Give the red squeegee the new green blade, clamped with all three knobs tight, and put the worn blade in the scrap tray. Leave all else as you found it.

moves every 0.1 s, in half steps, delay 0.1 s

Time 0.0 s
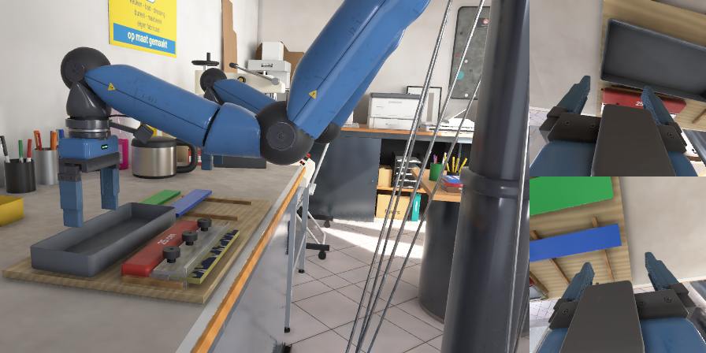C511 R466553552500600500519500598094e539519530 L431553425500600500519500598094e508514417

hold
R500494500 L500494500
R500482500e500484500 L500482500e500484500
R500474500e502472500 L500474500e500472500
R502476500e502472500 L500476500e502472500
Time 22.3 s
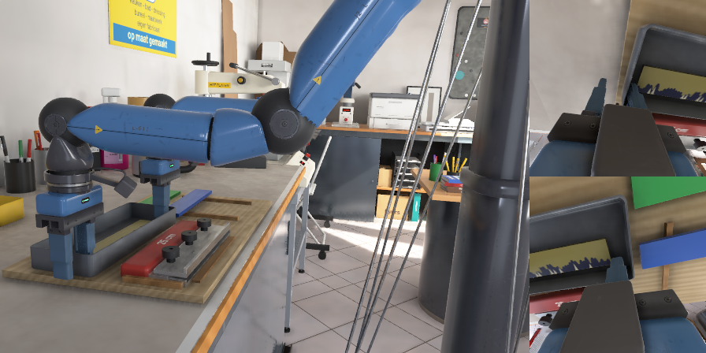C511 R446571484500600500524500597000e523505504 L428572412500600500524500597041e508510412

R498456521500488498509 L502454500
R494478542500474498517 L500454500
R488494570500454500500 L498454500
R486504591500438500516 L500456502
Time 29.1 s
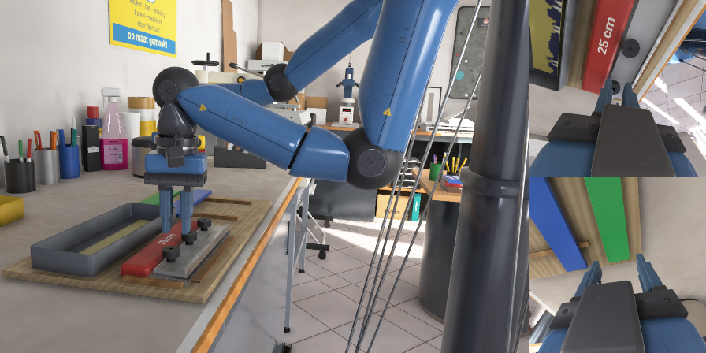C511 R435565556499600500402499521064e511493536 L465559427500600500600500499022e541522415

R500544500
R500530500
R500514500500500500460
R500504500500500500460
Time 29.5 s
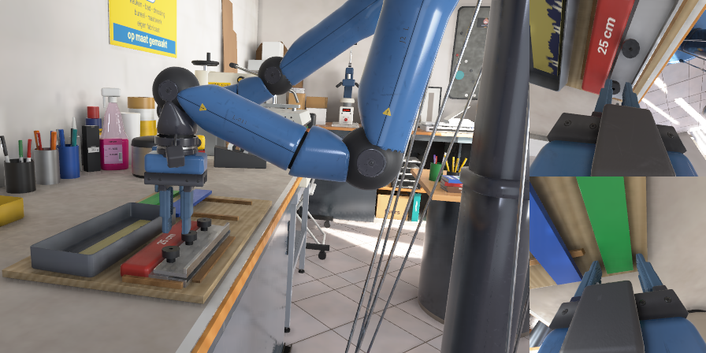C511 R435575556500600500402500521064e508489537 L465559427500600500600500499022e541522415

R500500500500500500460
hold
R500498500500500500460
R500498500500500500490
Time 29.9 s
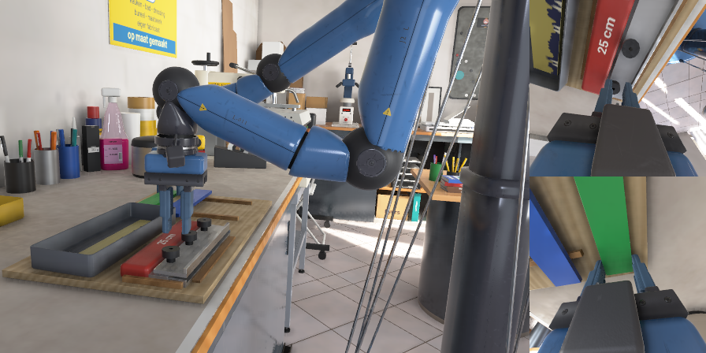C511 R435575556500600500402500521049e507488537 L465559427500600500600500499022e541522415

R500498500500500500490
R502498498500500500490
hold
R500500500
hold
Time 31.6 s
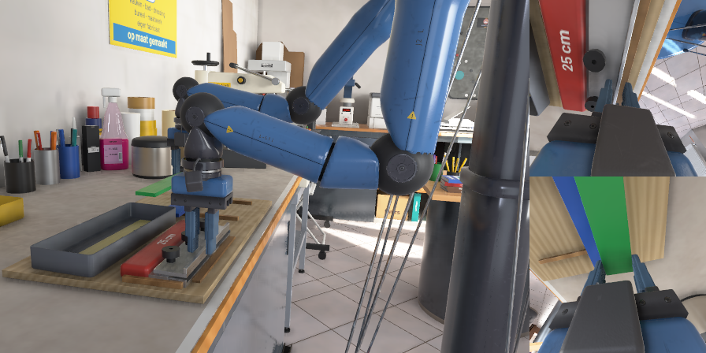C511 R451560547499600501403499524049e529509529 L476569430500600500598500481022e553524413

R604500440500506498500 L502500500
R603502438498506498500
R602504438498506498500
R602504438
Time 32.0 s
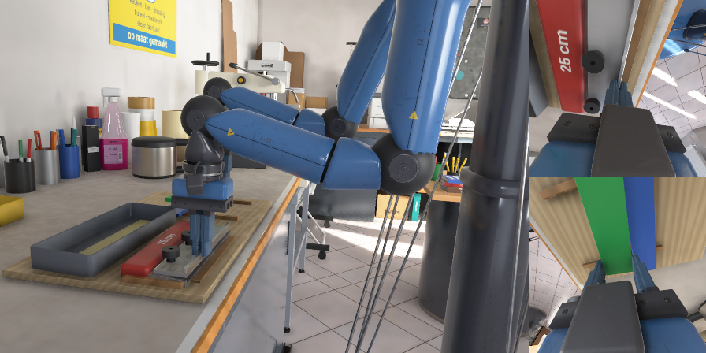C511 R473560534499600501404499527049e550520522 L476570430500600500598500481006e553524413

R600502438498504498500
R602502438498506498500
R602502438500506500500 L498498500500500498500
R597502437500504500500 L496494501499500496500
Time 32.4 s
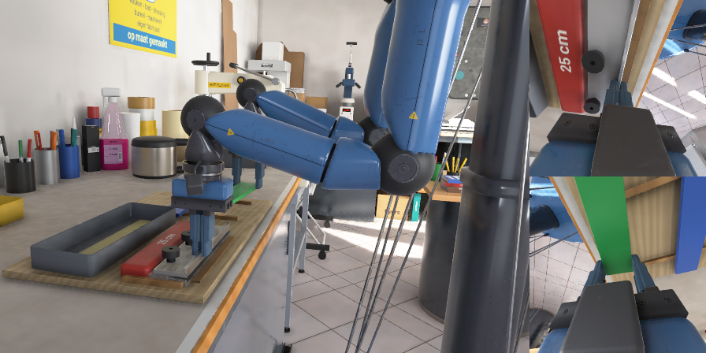C511 R495560521499600501405499531049e572524518 L476570430500600500598500481006e553524413

R580508430498504498500 L494492501499500494500
R555514421 L494492501
R524520411 L496494501500500498500
R499524404
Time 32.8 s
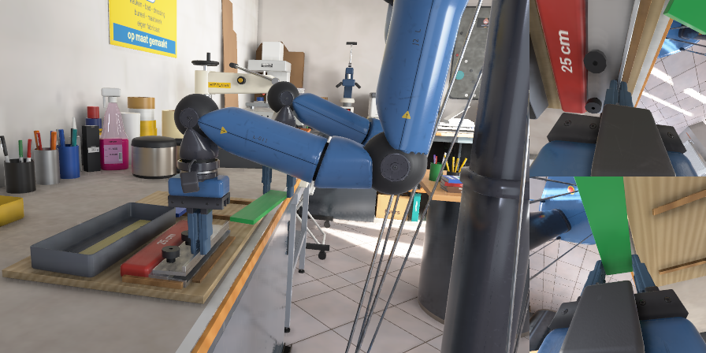C511 R512562505499600501406499533049e588523520 L475569430504600499598496480006e550524414

R483526399
R477528399
R475528401
R474526405
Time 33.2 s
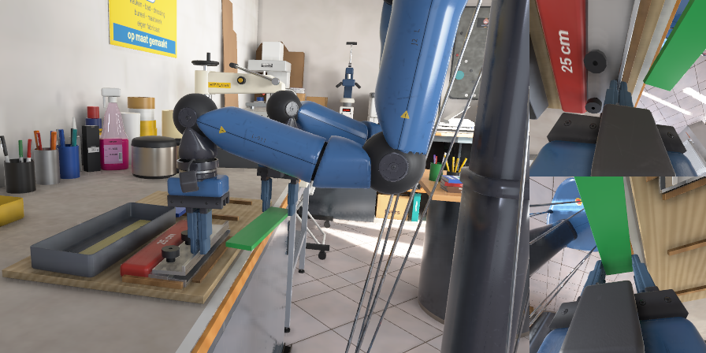C511 R511567484500600502406499533049e580524519 L475569430504600499598496480005e550523414

R474518424
R472512443
R470508461
R470502476
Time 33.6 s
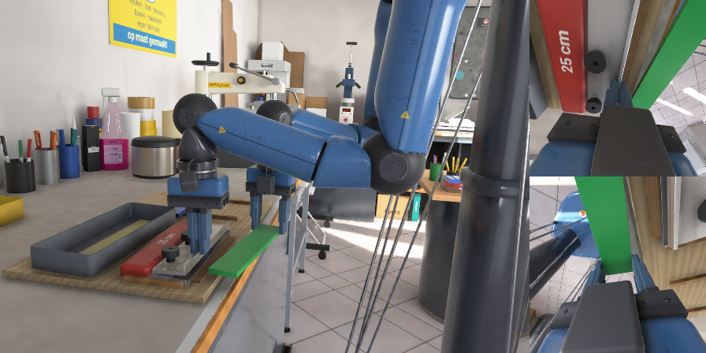C511 R506571469500600501406500533049e570523513 L475569430504600499598496480005e550523414

R481500488
R493500495
hold
hold
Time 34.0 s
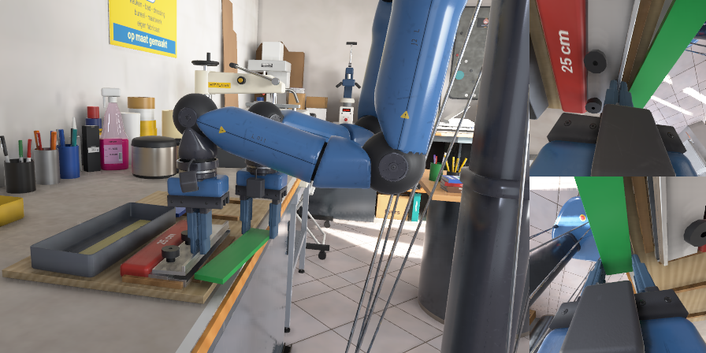C511 R501572464500600501406500533049e566523510 L475569430504600499598496480005e550523414

R494498501
R486498503
R482500504
R484500503
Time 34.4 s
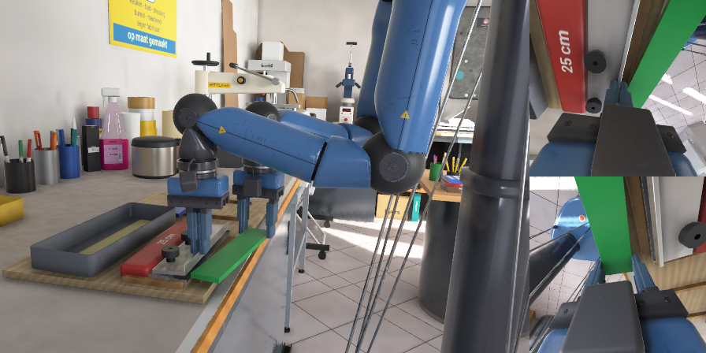C511 R499572464500600501406500533049e565522509 L475569430504600499598496480005e550523414

R490502502
R494504501
R498506500
R498506500
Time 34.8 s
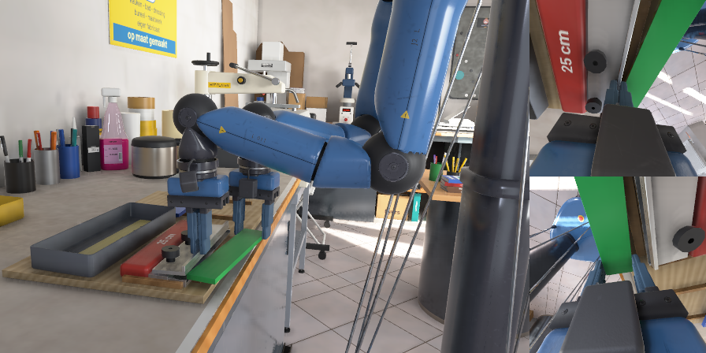C511 R497573465500600500405500532049e563522509 L475569430504600499598496480005e550523414

R491504498
R487500499
R489498496
R495498495
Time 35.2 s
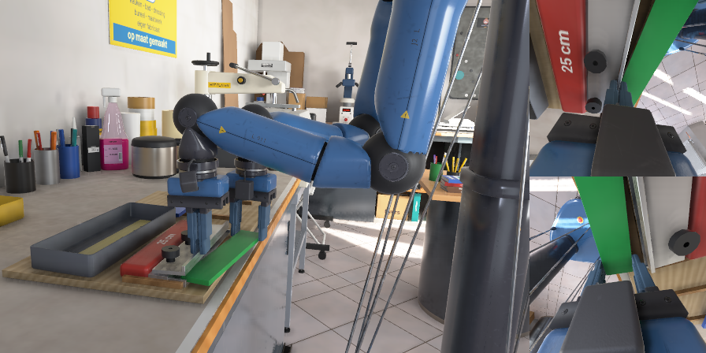C511 R495574464500600500406500533049e562522508 L475569430504600499598496480005e550523414

R497498496
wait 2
L498498500
R500500498500500500510 L498502498500500500513
R500500498500500500508
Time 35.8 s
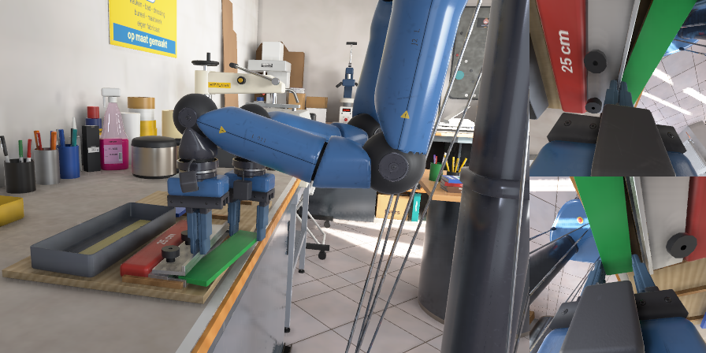C511 R495573464500600500406500533049e561522507 L475569430504600499598496480005e550523414

hold
hold
hold
hold
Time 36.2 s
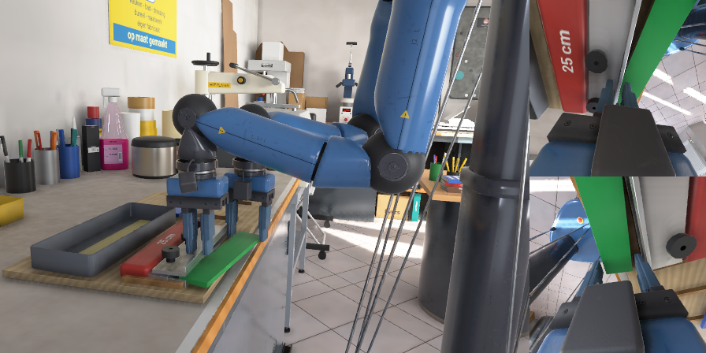C511 R495573464500600500406500533058e561522507 L475569430504600499598496480018e549523414

L502496500
R502490502 L507482496500498500500
R502482502 L511472492500492500503
R502480500 L519480482498462502500
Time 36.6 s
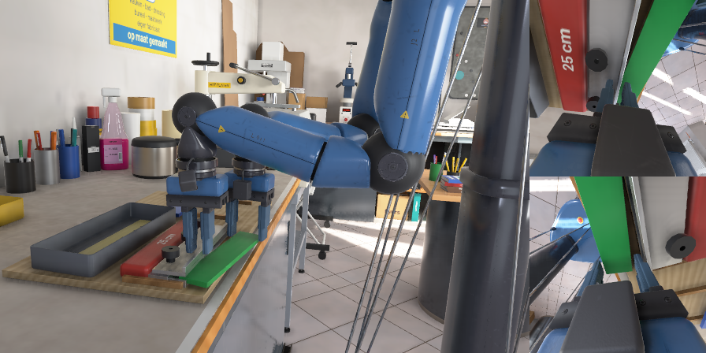C511 R494573464500600500406500533057e561522507 L475569430504600499598496481018e550523414

R504482499500506500483 L526492470498430502507
R515488505500528500500 L536500458498406502500
R531496512500556500467 L543502450496394503505
R542498516500580500500 L545504450496388503500
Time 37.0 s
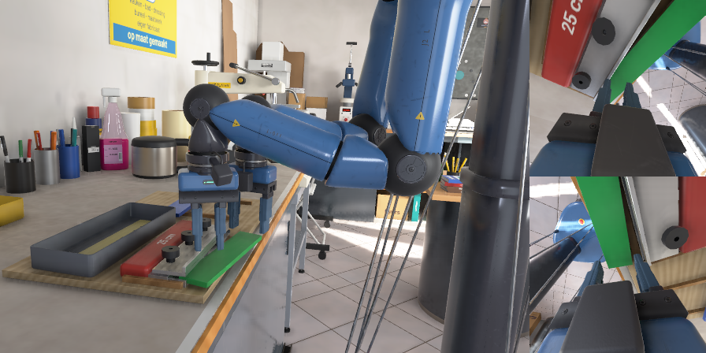C511 R496569464500600500409500542057e562522508 L481565424503600500596498528025e557524412

R542500516500588500466 L538506457498390502500
R531510512500564500500 L526516470498396502500
R516518507500534500500 L516528480500408502500
R502526502 L506538491500444502500
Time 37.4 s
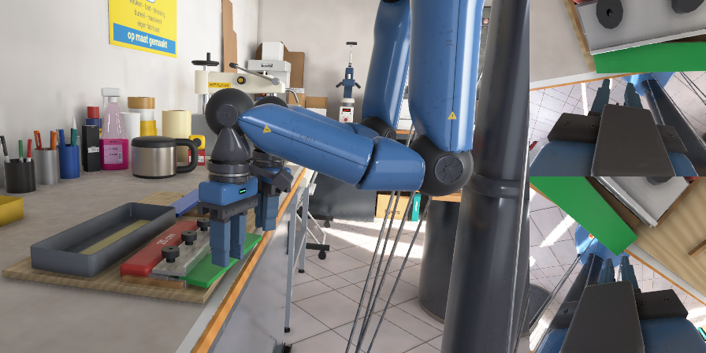C511 R504569467499600500442499582016e569523512 L488566415501600500553499585029e567523412

R498530498 L500540498500478500500
R498518498 L498526500
L500508500
hold
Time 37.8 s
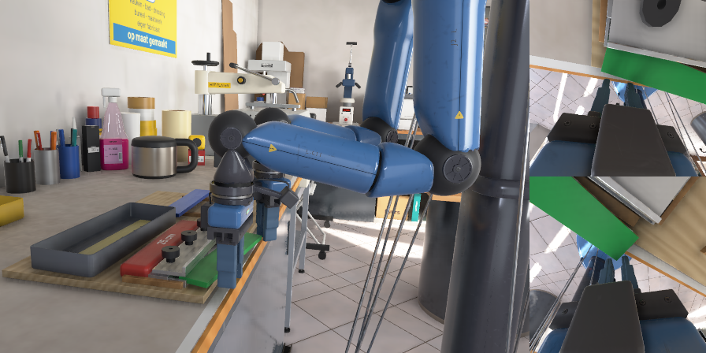C511 R505575467500600500450499587016e570523513 L490574413500600500519500598029e569523412

hold
R500500500
R499500494
R496500491
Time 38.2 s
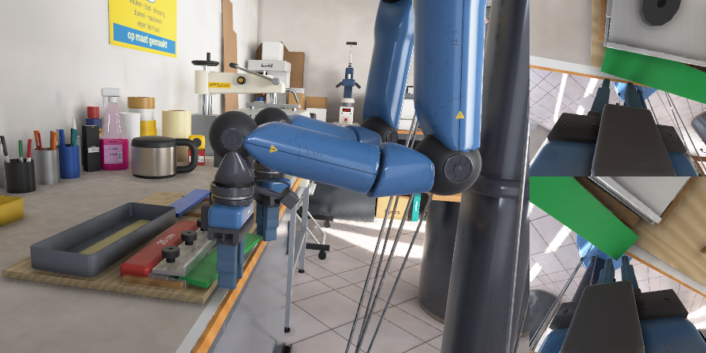C511 R505575467499600500450499586016e570523513 L490575413500600500519500598029e569523412

R494500493
R491500498
R486498501
R484498501
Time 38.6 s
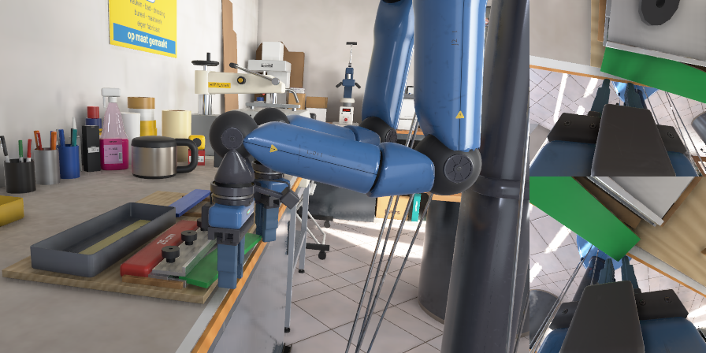C511 R504575467500600501450499587016e569523512 L490575413500600500520500598029e569523412

R486500501
R486500501
R486498501
R488498500
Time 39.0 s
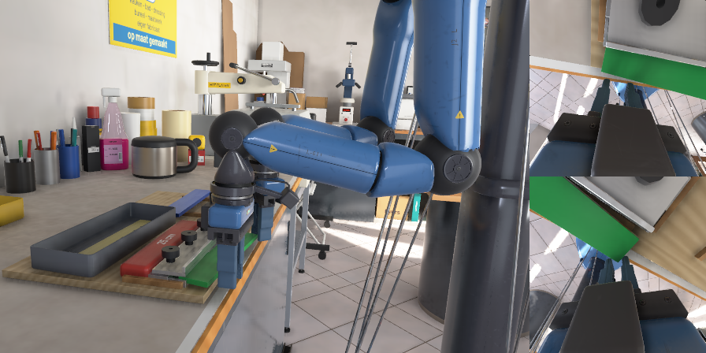C511 R501575468500600501450499587017e568523511 L490575413500600500520500598029e569523412

R488500500
R486500501 L498500498
R486500503 L496500499
R486500503 L492500500
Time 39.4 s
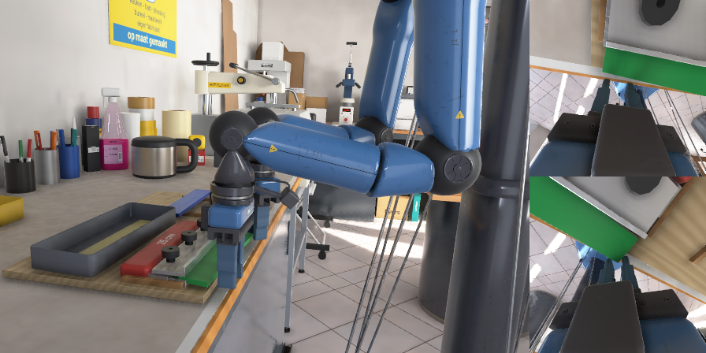C511 R499575469500600501450499587017e566523511 L490575413500600500520500598029e569523412

R486498501 L490500502
R486498503 L488500502
R488498502 L488500502
R488500502500500500497 L490500502
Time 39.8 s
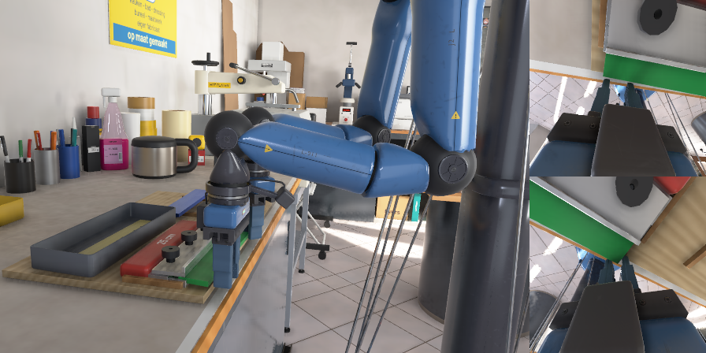C511 R497575469500600501450499587017e565523510 L488575414500600500520500598029e567523412

R488500502500500500496 L490498502
R488500502498500500490 L488498502
R488500502500500500509 L488500502
R488500502 L488500502
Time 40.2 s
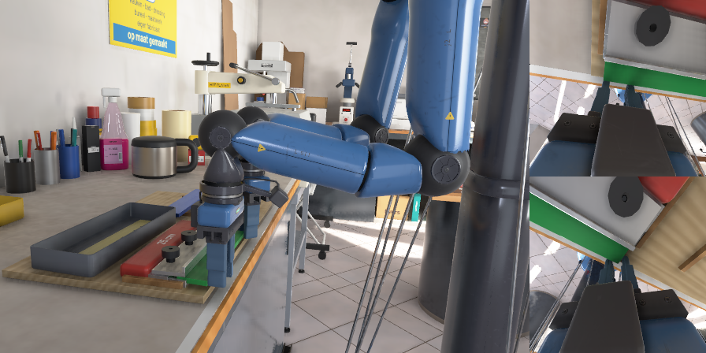C511 R494575470500600500450500587016e563522510 L485574414500600500520500598029e565523412

R488500502500500500490 L488500502
R488500502 L488500502
R488500502 L488500502
R490500502 L488500502
